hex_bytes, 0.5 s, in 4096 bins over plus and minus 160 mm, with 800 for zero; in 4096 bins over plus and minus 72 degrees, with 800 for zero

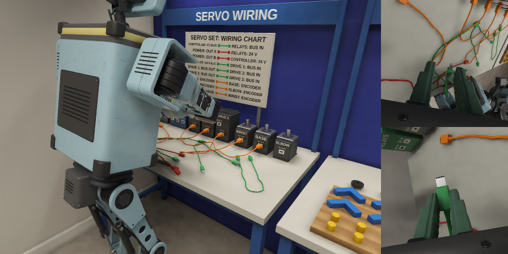R -205 437 1372, -15 61 78, 54 71 -45, 15. L -255 355 1529, 54 71 -46, 55 -71 -45, 26. Base. Camera 566, 1 34 94, 100 -2 0

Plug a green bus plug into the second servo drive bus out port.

7F08277C9800800800FF67FB800802800800800C4282E838800
